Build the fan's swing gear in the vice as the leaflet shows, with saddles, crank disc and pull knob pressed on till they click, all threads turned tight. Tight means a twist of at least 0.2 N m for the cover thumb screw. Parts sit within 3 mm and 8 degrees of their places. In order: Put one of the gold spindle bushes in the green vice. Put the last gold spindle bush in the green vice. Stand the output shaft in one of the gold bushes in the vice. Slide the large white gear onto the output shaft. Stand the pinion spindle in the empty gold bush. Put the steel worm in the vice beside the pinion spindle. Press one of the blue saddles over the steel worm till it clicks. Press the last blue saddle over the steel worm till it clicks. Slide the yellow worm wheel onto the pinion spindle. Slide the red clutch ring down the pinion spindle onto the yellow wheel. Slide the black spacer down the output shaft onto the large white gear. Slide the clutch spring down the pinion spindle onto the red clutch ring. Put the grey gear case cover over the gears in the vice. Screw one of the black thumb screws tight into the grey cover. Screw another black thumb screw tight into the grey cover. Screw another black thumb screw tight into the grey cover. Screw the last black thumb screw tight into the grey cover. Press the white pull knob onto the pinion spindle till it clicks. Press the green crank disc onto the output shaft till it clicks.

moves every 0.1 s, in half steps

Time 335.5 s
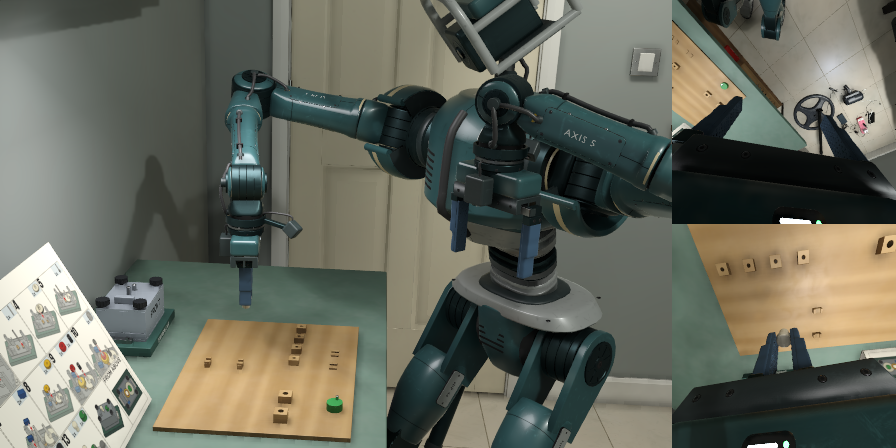C517 R462637586500600500504500400018e459558656 L554590508500600499559499419110e617559475

R441428517502504499500
R417454521502504499500
R402478525500504500500
R398492526500504500500
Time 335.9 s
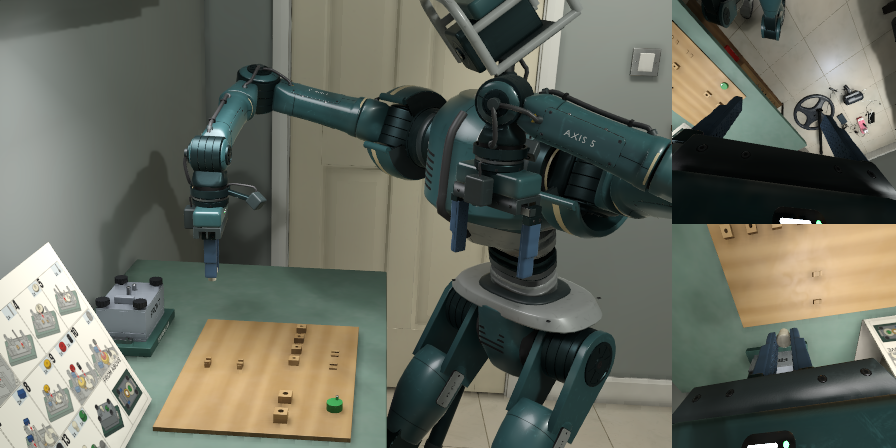C517 R445628591501600500502500400018e461556662 L554590508500600499559499419110e617559475

R397500529500506500500
R396502528501506502500e496506488
R396502528501506502500e495502481
R396500528
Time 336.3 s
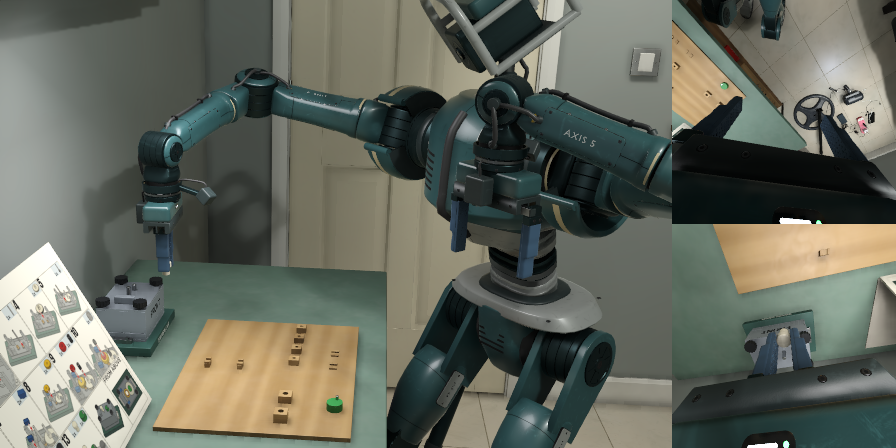C517 R423628596501600500498500400018e460558660 L554590508500600499559499419110e617559475

R398502526501504502500
R404508524500504503500
R433524516500504503500
R465536511
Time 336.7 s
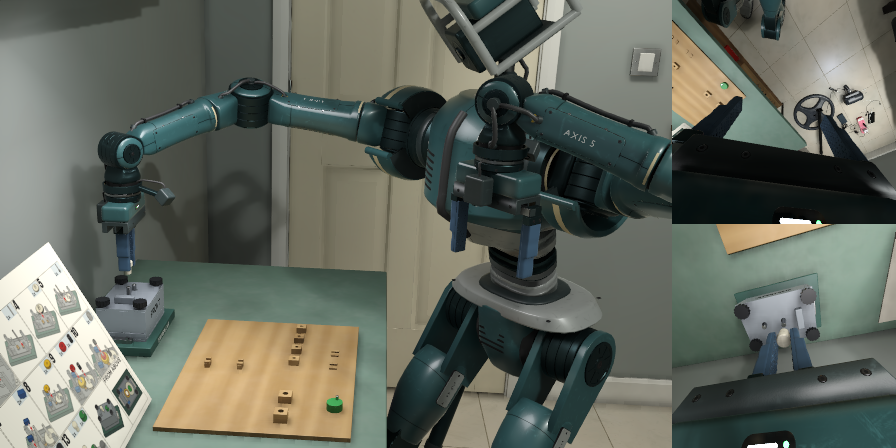C517 R406632600501600500495500400018e458562653 L554590508500600499559499419110e617559475

R487528503
R496510501
R500500500500500500500
hold
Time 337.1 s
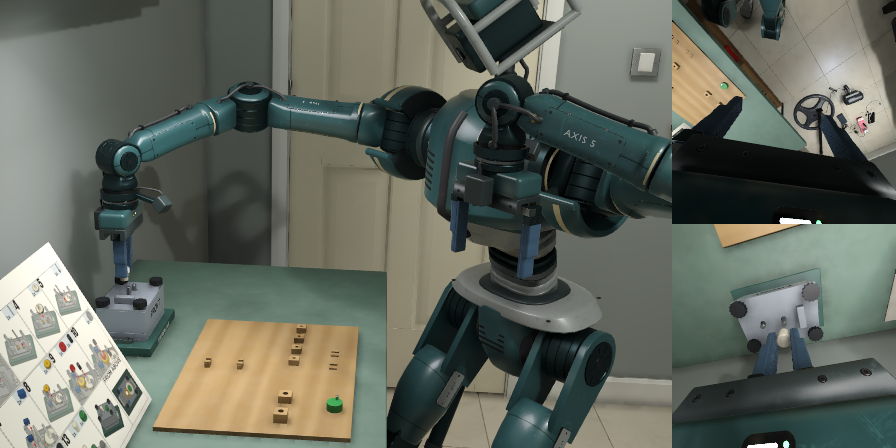C517 R405634600500600500495500400018e458563652 L554590508500600499559499419110e617559475

hold
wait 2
R507510497501500502500
R513518497
R510520500501500502500
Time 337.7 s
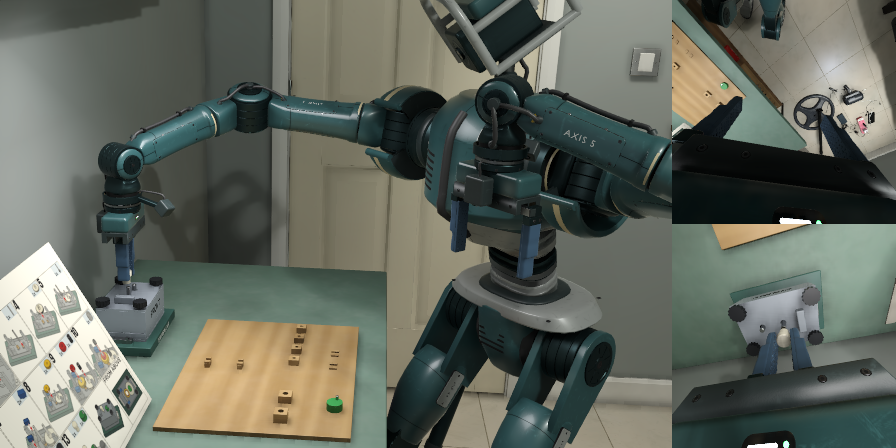C517 R407636600500600500495500400018e458564652 L554590508500600499559499419110e617559475

R503514500
hold
hold
hold
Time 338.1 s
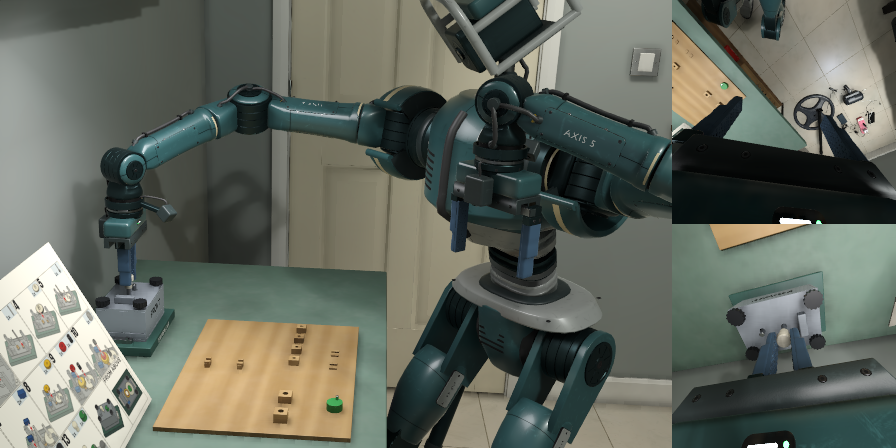C517 R407637600499600500495500400018e458565652 L554590508500600499559499419110e617559475

R500510500
R500520500
R500522500
R500516500
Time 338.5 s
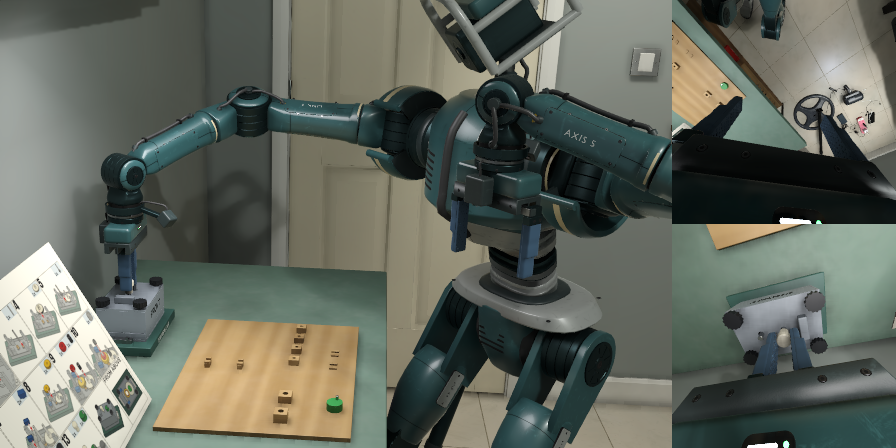C517 R407640600500600500495500400018e457566652 L554590508500600499559499419110e617559475

R500514500
hold
hold
R500504503e501494502
R500494503e501488502
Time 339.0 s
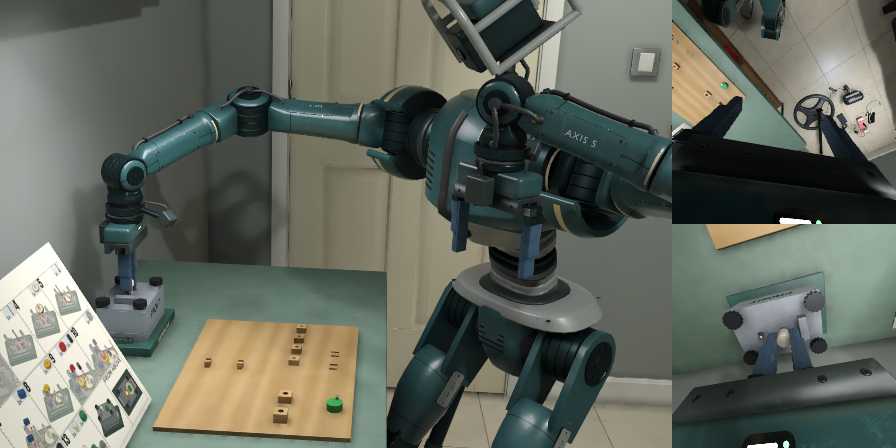C517 R407640600499600500495500400018e457566652 L554590508500600499559499419110e617559475

R500492500
R500494500
hold
hold
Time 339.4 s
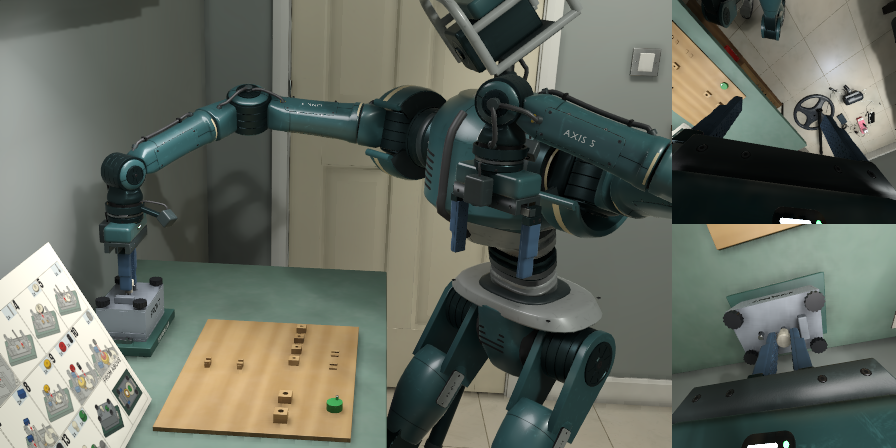C517 R407640600500600500495500400018e457565652 L554590508500600499559499419110e617559475

R500494500500500500510
hold
hold
hold
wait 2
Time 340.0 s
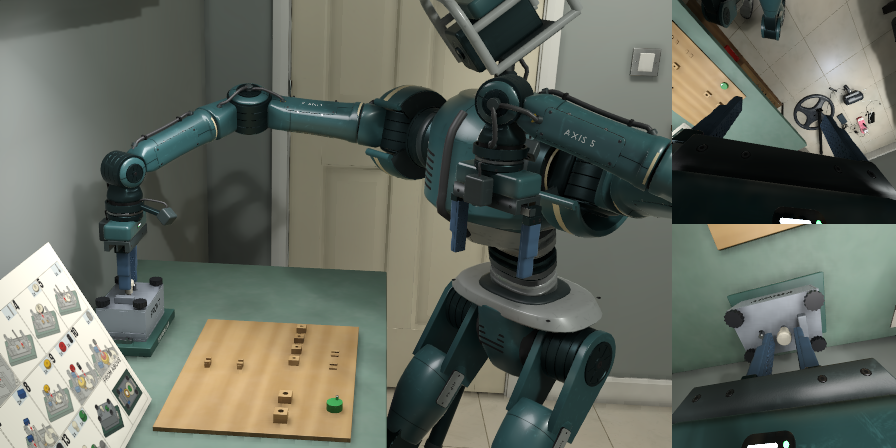C517 R407639600500600500495500400028e458564652 L554590508500600499559499419110e617559475

R511480494
R525460483500498500500
R551464464500496500500
R575486447500494500500
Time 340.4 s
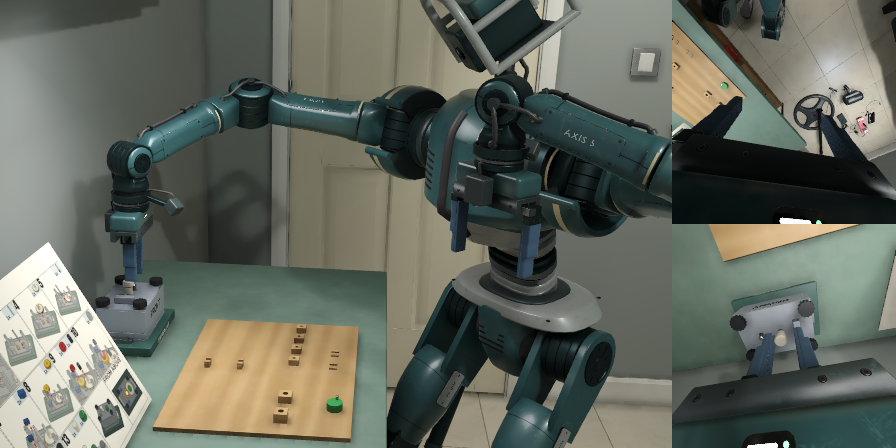C517 R413633596499600500496500400028e458561654 L554590508500600499559499419110e617559475

R589498438500492500500e502480493
R590500437500492500500
R590500437499492498500
R590500437499492498500
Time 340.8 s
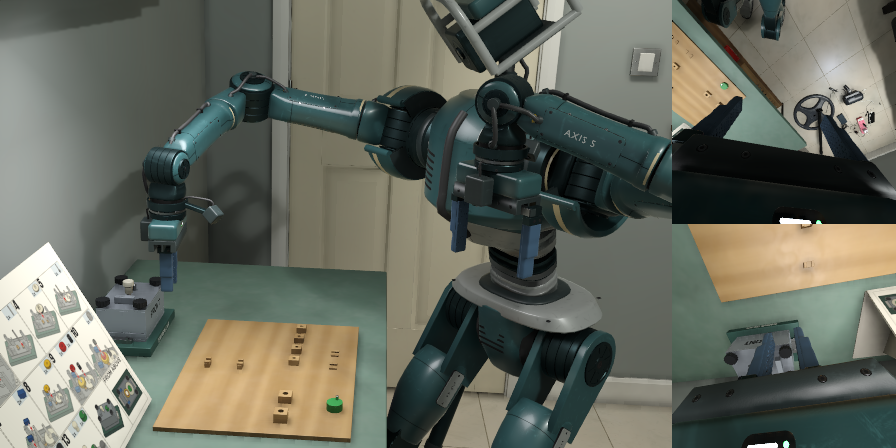C517 R432633584499600500502500400028e458558651 L554590508500600499559499419110e617559475

R589500438499494498500
R590500437500494500500e499486454
R590500437500492500500e501484448
R589500438499492498500e501490445
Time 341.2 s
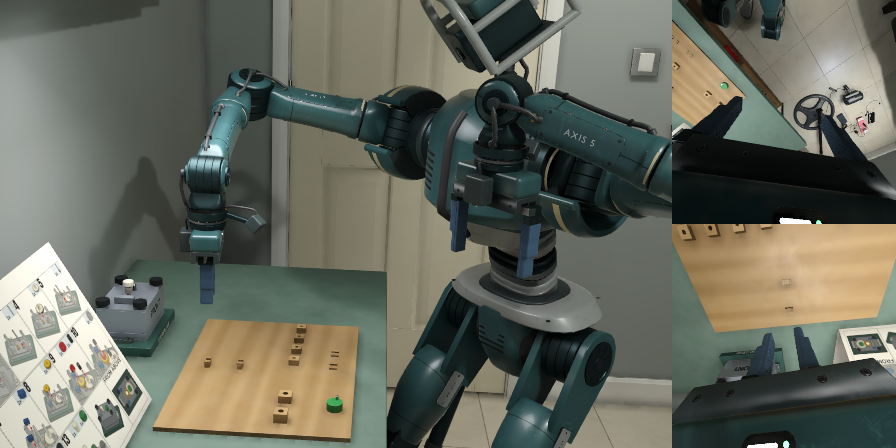C517 R451633571499600500507501400028e458556642 L554590508500600499559499419110e617559475

R589500438499492498500e503492441
R589500438499492498500e507492435
R592500438499492498500e510494430
R590500437499494498500e515494426
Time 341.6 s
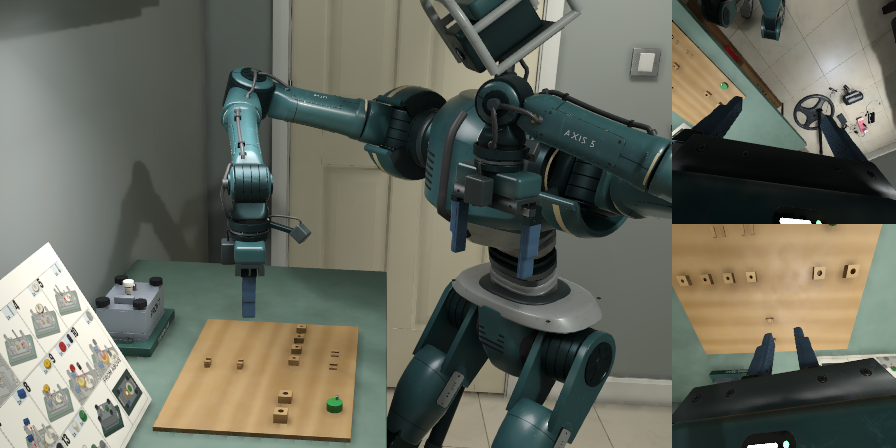C517 R470633559499600500513500401028e460554629 L554590508500600499559499419110e617559475

R590500437500494500500
R589502438500492500500
R587504439500492500500
R584510442499492498500
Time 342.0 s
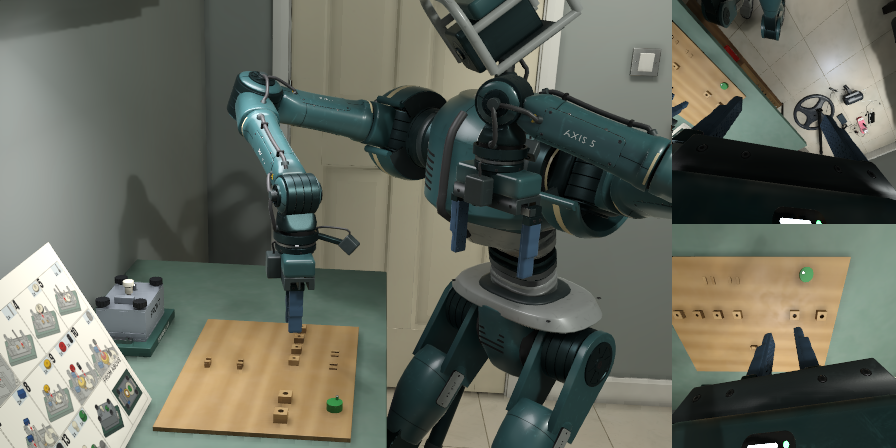C517 R489633546499600500518501402028e465554612 L554590508500600499559499419110e617559475

R574526448499494498500e532514428
R563544457499494498500
R543560470
R527566483
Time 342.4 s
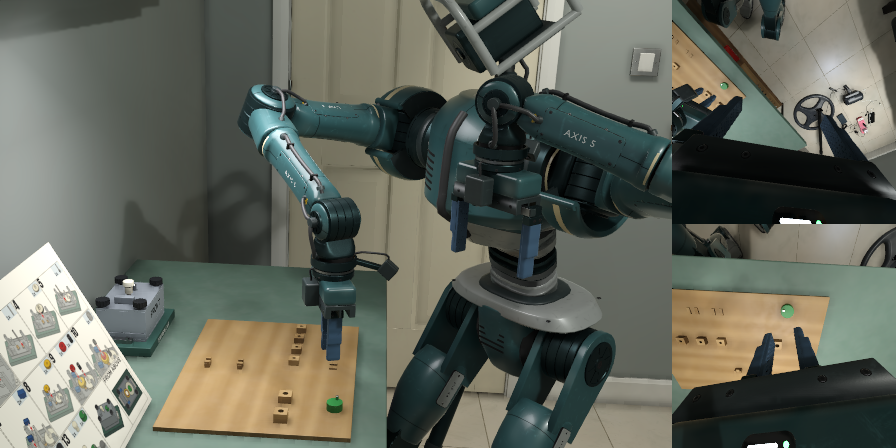C517 R502642537500600500522500402028e471559599 L554590508500600499559499419110e617559475

R511564491
R505554496
R500532500
hold
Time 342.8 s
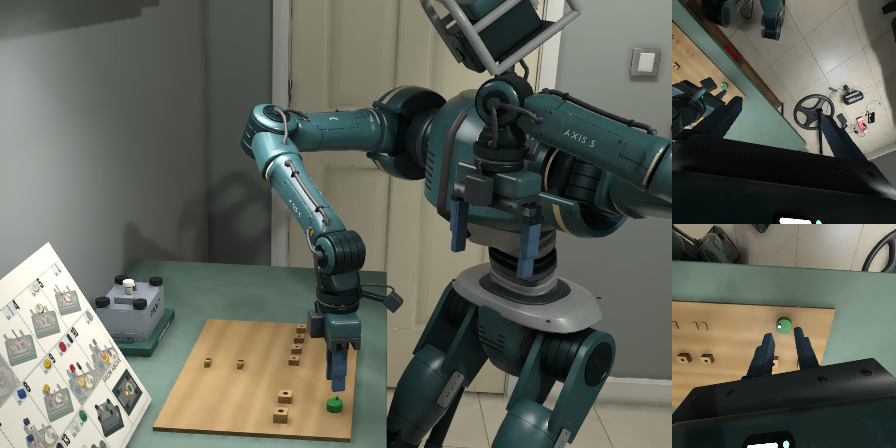C517 R504653536500600500522500402028e472566596 L554590508500600499559499419110e617559475

hold
hold
hold
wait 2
R500520500500498500510
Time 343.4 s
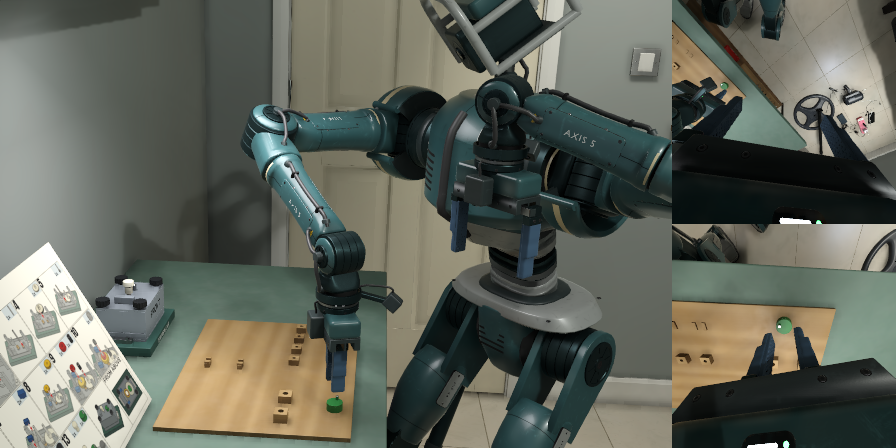C517 R504653536500600500522500402030e472566596 L554590508500600499559499419110e617559475

R501542502e505520491
R501552502e507522489
R500544500
R500526500
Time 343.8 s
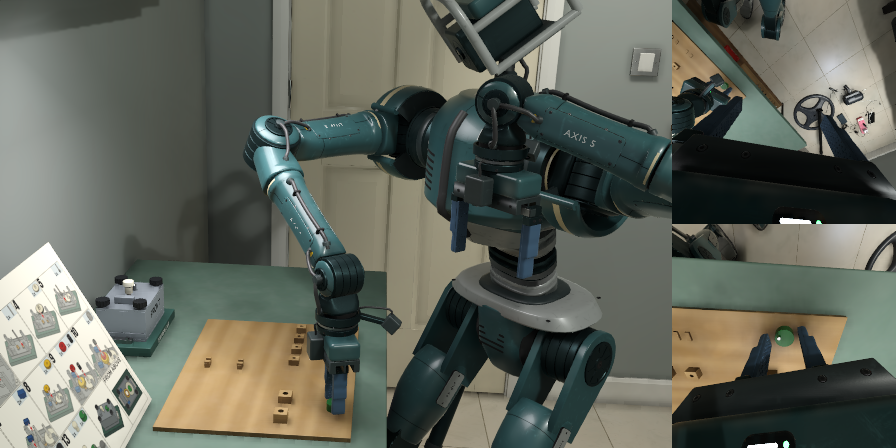C517 R504663536500600500522500403038e473571594 L554590508500600499559499419110e617559475

hold
hold
R500500500500500500462
hold
hold
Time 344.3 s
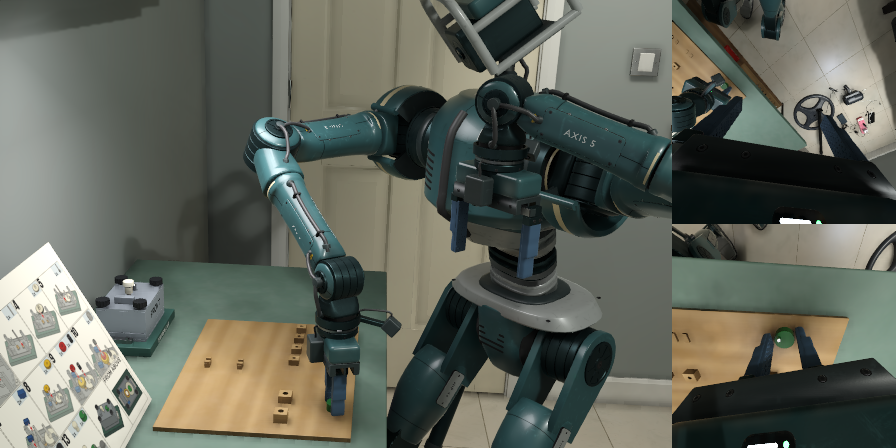C517 R504663536500600500522500403032e473571594 L554590508500600499559499419110e617559475

hold
hold
hold
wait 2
R500470500
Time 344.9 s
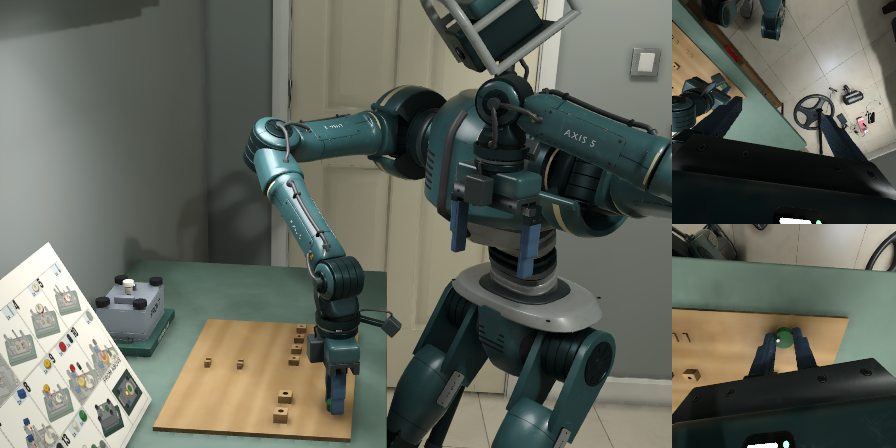C517 R504663536500600500522500403025e473571594 L554590508500600499559499419110e617559475

R498436501
R489408506
R479398515500498500500
R463400527500496500500e479436550
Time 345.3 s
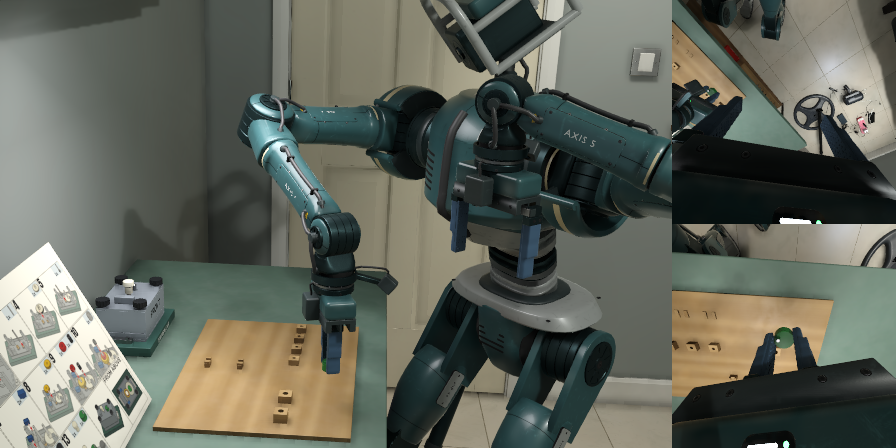C517 R502646538500600499523499403025e470562600 L554590508500600499559499419110e617559475

R448412540503494500500
R432432553503494500500
R421454562502492499500
R413474568502490499500
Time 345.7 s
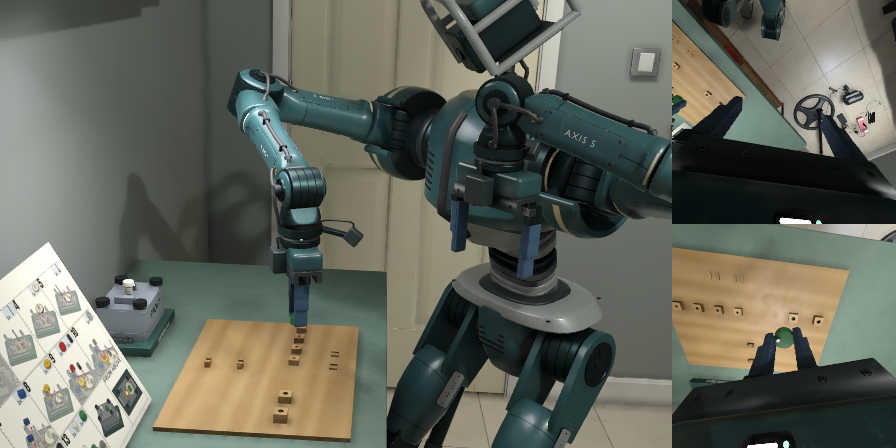C517 R486630549500600500529500404025e464553615 L554590508500600499559499419110e617559475

R409488569500490500500e477494586
R407496570501492502500
R407500570501492502500
R407502570503490500500
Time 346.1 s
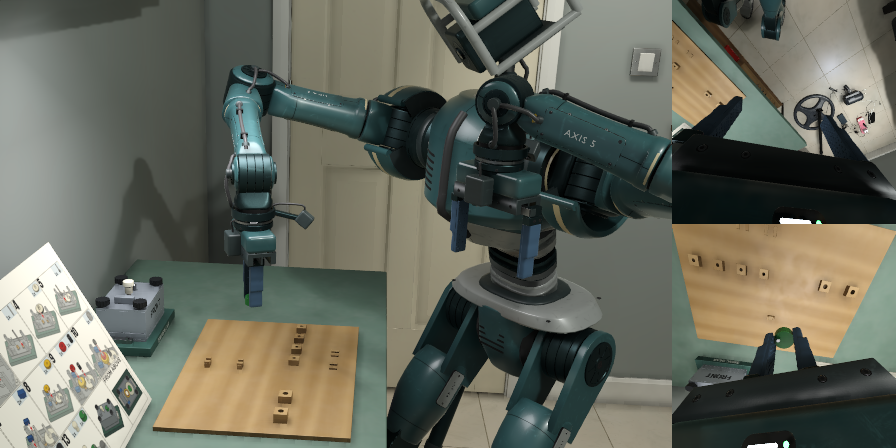C517 R466629564500600500535500406025e459553633 L554590508500600499559499419110e617559475

R407502570500490500500
R410500570500490500500e499508568
R409500572500490500500e502506563
R409500569501490502500e503508552
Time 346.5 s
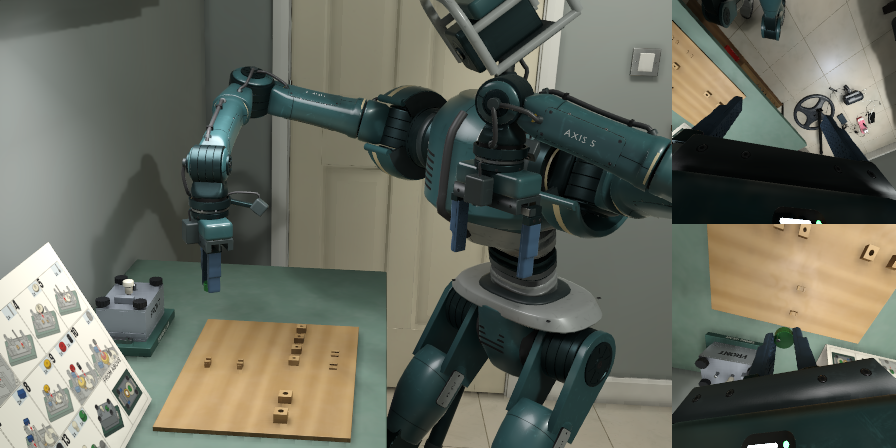C517 R447629578500600500542499409025e458556648 L554590508500600499559499419110e617559475

R407500570501492502500e505512550
R409500572503492500500e504512540
R409500572502490499500e504514533
R409500569500490500500e503514526
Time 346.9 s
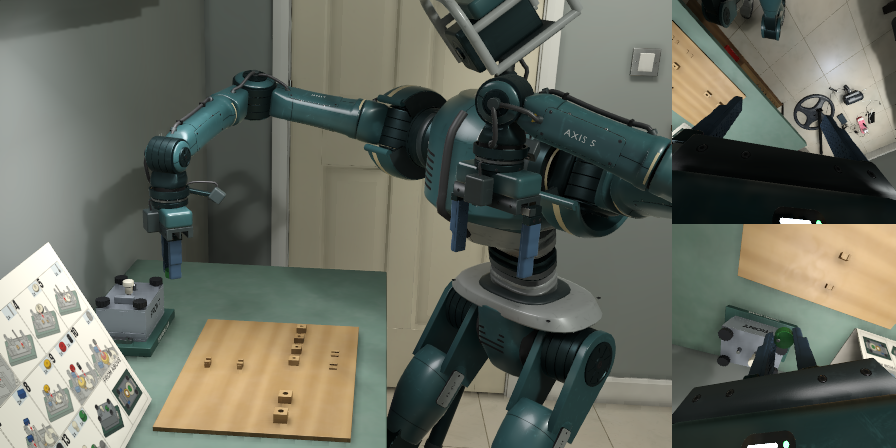C517 R430629590501600500547500412025e459558657 L554590508500600499559499419110e617559475

R409500569501490502500e504512520
R409500569501490502500e502508509
R415504567501490502500
R438522548
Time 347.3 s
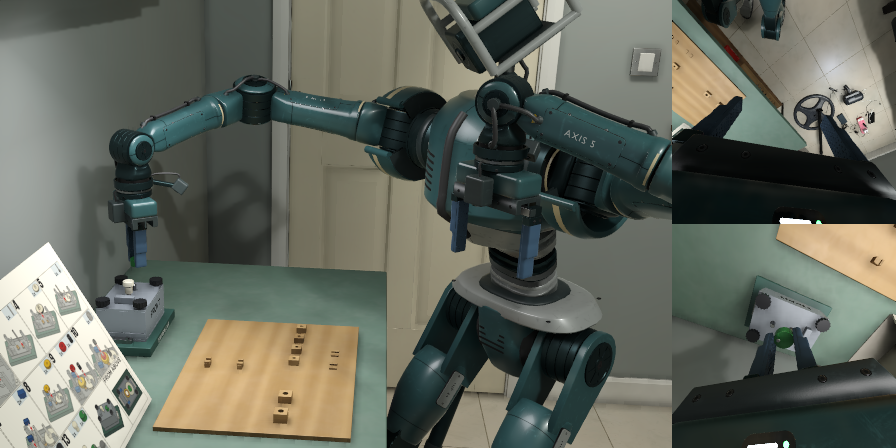C517 R409630606500600500554500416025e459561659 L554590508500600499559499419110e617559475

R465536526501496502500
R486528509
hold
hold
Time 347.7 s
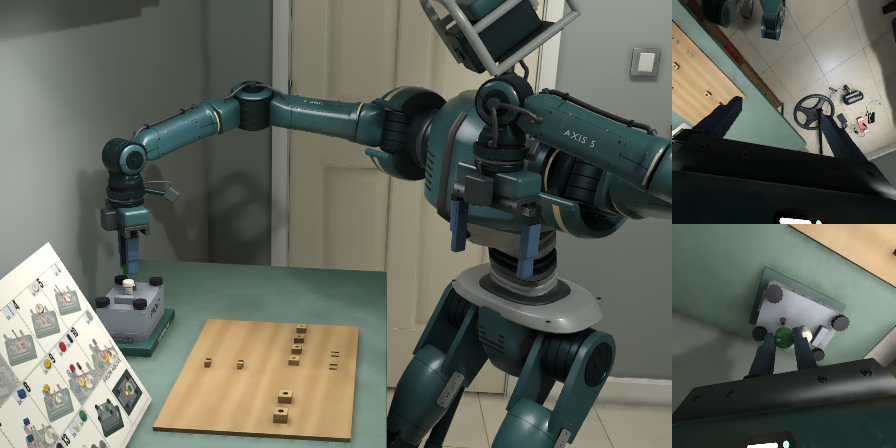C517 R406635608500600501555500416025e459564658 L554590508500600499559499419110e617559475

hold
R500502500
hold
hold
hold
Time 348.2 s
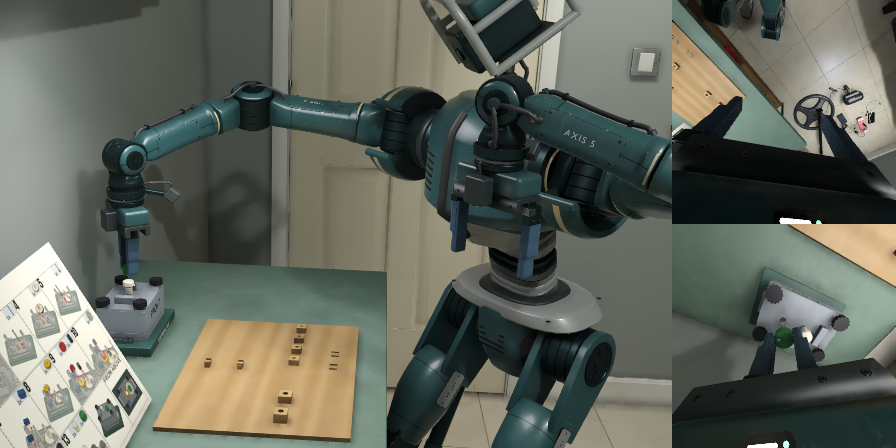C517 R406635608500600501555501416025e459564658 L554590508500600499559499419110e617559475

R507510505497488500500
R512520508497478500500
R509528508498484501500
R503528500
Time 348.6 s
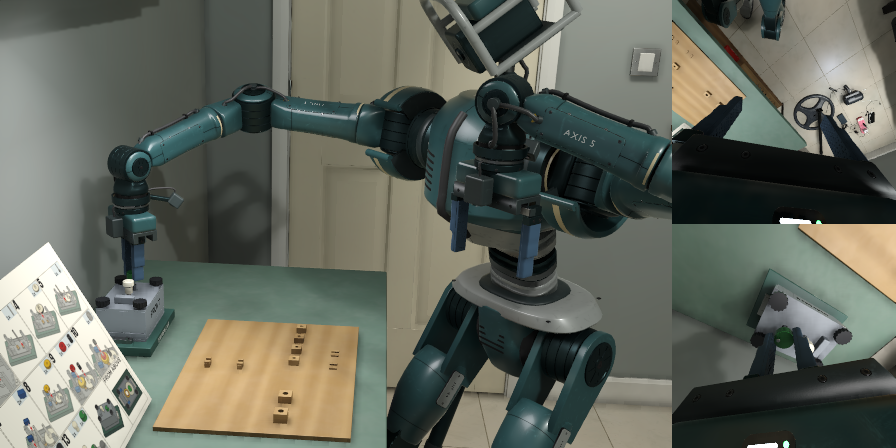C517 R408639609499600499563500422025e459565661 L554590508500600499559499419110e617559475

R502522499
R500514500
R500508500
hold
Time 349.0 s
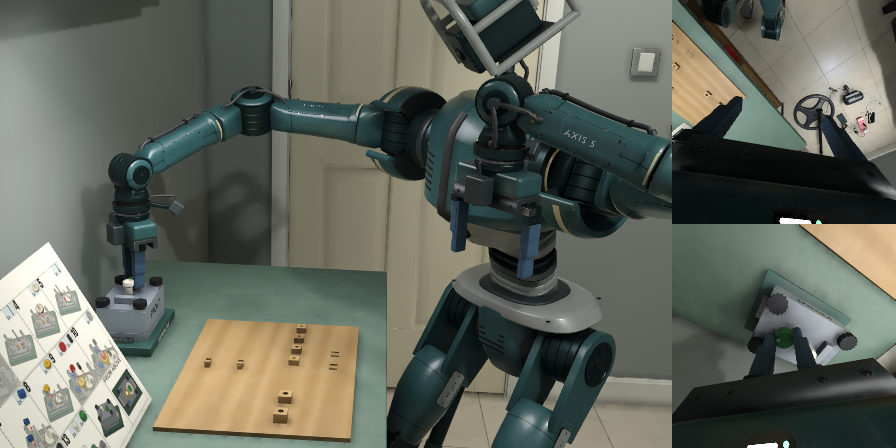C517 R408642609499600499563500422025e459567661 L554590508500600499559499419110e617559475

hold
R500498500
hold
hold
R500506500
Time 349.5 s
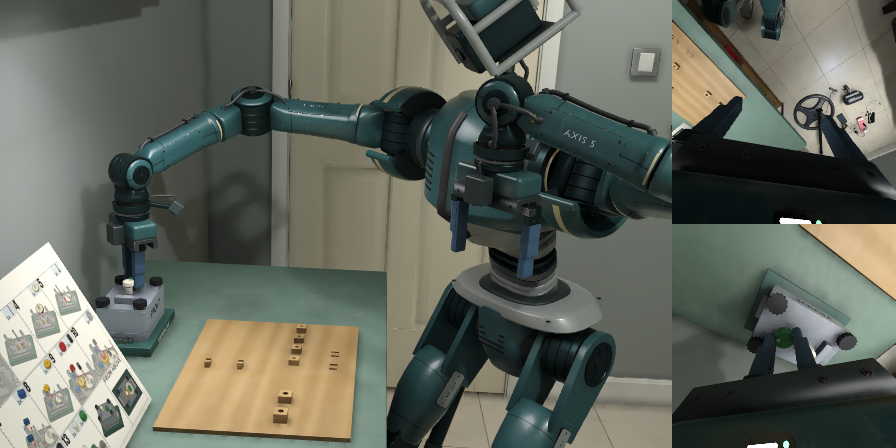C517 R408642609499600499563500422025e459567660 L554590508500600499559499419110e617559475

R500512500
R500516500
R500514500
R500516500
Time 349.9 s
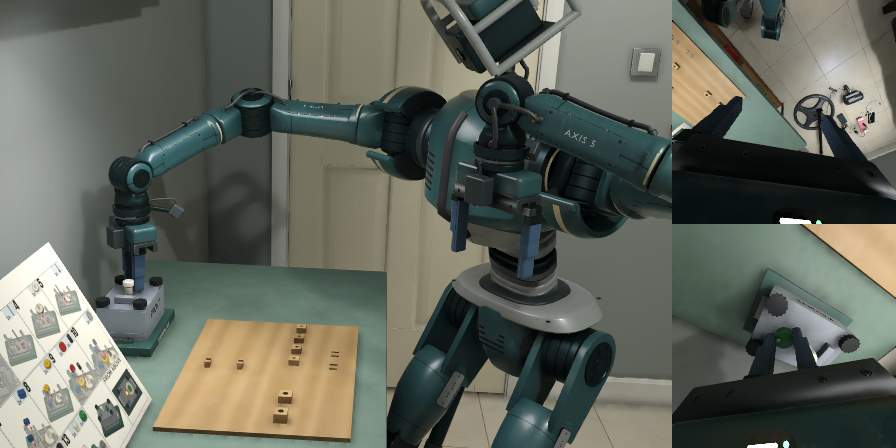C517 R408644609499600499563500422025e459568660 L554590508500600499559499419110e617559475

R501522502
R501522502
hold
hold
R501512502
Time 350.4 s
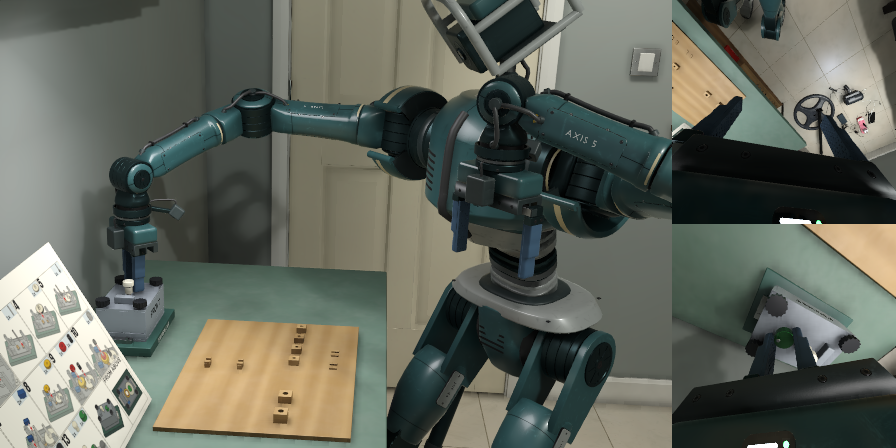C517 R408644609499600499563500422025e459568660 L554590508500600499559499419110e617559475

R501504502e499496498
R501502502e499490496
Re499498498
hold
